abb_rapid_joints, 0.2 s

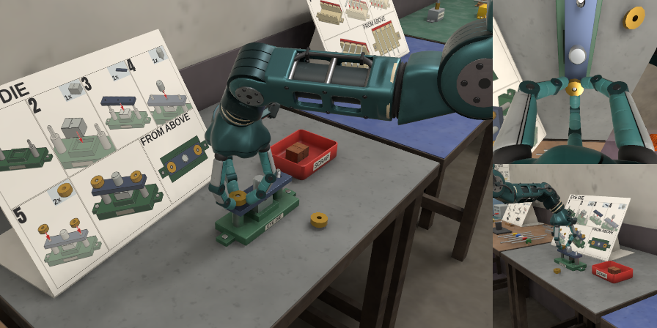R joints -33 9 79 -31 -61 -126, 440 176 75, 0 0 -100, -98 21 0, 23, tips 0 -21 151, 17 10 151, -17 10 151. Torso joints 828. Base. Camera -129 558 549, 70 -49 -52, -57 -82 0
MoveAbsJ [-33.1,9.1,78.7,-31.1,-61.3,-126.2], vmax, fine, tool0;
g_MoveTo 23.4;
Set_thumb [0.0,-20.5,151.3];
Set_index [16.7,9.6,150.7];
Set_middle [-17.4,10.1,151.0];
Set_torso [828.3];
Set_base [0.0,0.0,0.0];

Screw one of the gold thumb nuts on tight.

MoveAbsJ [-35.7,14.1,71.8,-39.2,-76.7,-99.7], vmax, fine, tool0;
g_MoveTo 21.9;
Set_thumb [0.0,12.3,129.7];
Set_index [-19.3,-11.4,119.7];
Set_middle [20.8,-12.5,117.7];
Set_base [0.1,0.0,0.0];
